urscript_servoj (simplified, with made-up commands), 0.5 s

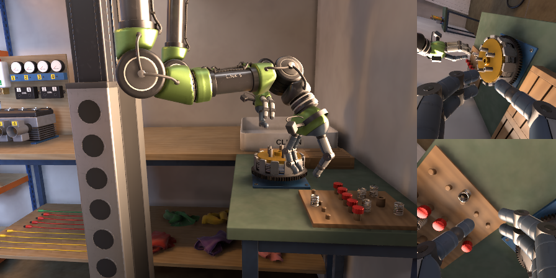R joints -22 -8 102 -34 -74 -118, 440 -137 937, -1 1 -100, -81 59 1, 31, tips 0 -25 145, 12 24 146, -12 24 146. L joints 23 -13 110 20 -108 -97, 362 173 1015, 9 -87 -48, -20 46 -87, 21, tips 0 20 145, 12 -18 146, -12 -18 146. Torso joints 810. Base. Camera 296 -873 1167, -13 97 -20, 99 12 -3
right: servoj([-0.3827, -0.1460, 1.7850, -0.5925, -1.2840, -2.0541])
right: rq_move(191)
right: set_thumb([0.000, -0.025, 0.145])
right: set_index([0.012, 0.024, 0.146])
right: set_middle([-0.012, 0.024, 0.146])
left: servoj([0.3956, -0.2251, 1.9201, 0.3485, -1.8870, -1.6873])
left: rq_move(213)
left: set_thumb([0.000, 0.020, 0.145])
left: set_index([0.012, -0.018, 0.146])
left: set_middle([-0.012, -0.018, 0.146])
set_torso([0.810])
set_base([0.000, 0.000, 0.0000])

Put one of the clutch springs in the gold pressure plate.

right: servoj([-0.2548, -0.1474, 1.7125, -0.5842, -1.1508, -2.1131])
right: set_index([0.012, 0.023, 0.146])
right: set_middle([-0.012, 0.024, 0.147])
left: servoj([0.3961, -0.2261, 1.9213, 0.3485, -1.8872, -1.6880])
left: set_middle([-0.012, -0.017, 0.146])
set_base([0.000, 0.000, -0.0001])
